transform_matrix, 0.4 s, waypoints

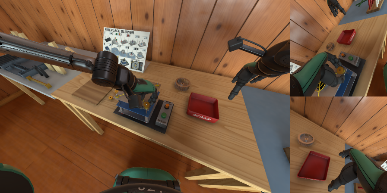R 440 -323 221, 0 0 -100, 82 -57 0, 96, tips 15 -12 123, 21 106 124, 4 106 125, -13 107 122, -28 104 102. L 382 22 167, 2 1 -100, -61 80 0, 33, tips 15 -23 124, 23 -70 125, 6 -71 125, -10 -40 66, -22 -39 59. Base. Head 4 41. Camera 139 6 488, 66 5 -75, 7 -100 -1
right matrix: 0.572 0.821 -0.003 0.440 0.821 -0.572 0.001 -0.323 -0.001 -0.003 -1.000 0.221; gripper: 0.096; thumb: 0.015 -0.012 0.123; index: 0.021 0.106 0.124; middle: 0.004 0.106 0.125; ring: -0.013 0.107 0.122; little: -0.028 0.104 0.102
left matrix: -0.796 -0.606 0.016 0.382 -0.605 0.796 0.013 0.022 -0.020 0.001 -1.000 0.167; gripper: 0.033; thumb: 0.015 -0.023 0.124; index: 0.023 -0.070 0.125; middle: 0.006 -0.071 0.125; ring: -0.010 -0.040 0.066; little: -0.022 -0.039 0.059
base: 0.000 0.000 0.000
head: 0.070 0.717

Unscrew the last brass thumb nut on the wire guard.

right matrix: 0.572 0.821 -0.004 0.441 0.821 -0.572 0.001 -0.323 -0.002 -0.003 -1.000 0.220
left matrix: -0.996 -0.088 0.013 0.385 -0.088 0.996 0.001 0.021 -0.013 0.000 -1.000 0.167; index: 0.023 -0.071 0.125; little: -0.021 -0.039 0.059
